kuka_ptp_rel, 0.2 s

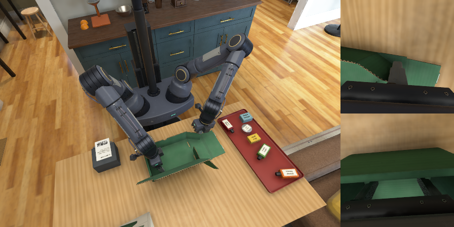R joints -11 37 -5 105 -11 39 -74, 451 -123 16, 0 17 -98, -100 0 0, 90. L joints 31 38 47 117 -45 49 44, 390 129 33, -4 -24 -97, 1 97 -24, 0. Torso joints 428. Base. Camera 849 -153 901, -60 17 -78, 35 93 -6

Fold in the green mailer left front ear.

R: GRIP(90.3)
L: PTP_REL {A1 -7.24, A2 5.62, A3 -2.67, A4 -7.78, A5 -0.05, A6 5.20, A7 2.20}
